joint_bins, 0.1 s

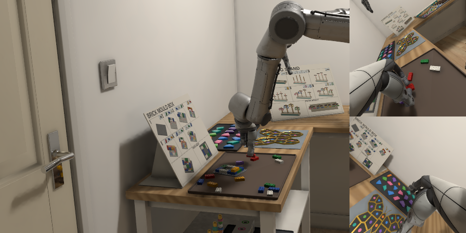R joints 35 103 -27 112 -93 58 -149, 526 -421 297, 0 0 -100, 100 0 0, 104, tips 9 -10 133, 25 112 135, 7 113 135, -11 113 131. L joints 105 25 -143 94 57 20 39, 609 -19 44, 0 -1 -100, -1 100 -1, 2, tips 18 -37 122, 19 -63 123, 7 -47 73, -11 -44 65. Torso joints 722. Camera 469 1637 528, 24 -95 -19, -97 -23 -6

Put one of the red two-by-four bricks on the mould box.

129 128 128 128 128 129 128 255 128 128 128 128 128 128 128 128 128 128 128 128 124 132 126 111 97 149 147 0 128 128 128 128 128 128 128 128 128 128 128 128 127
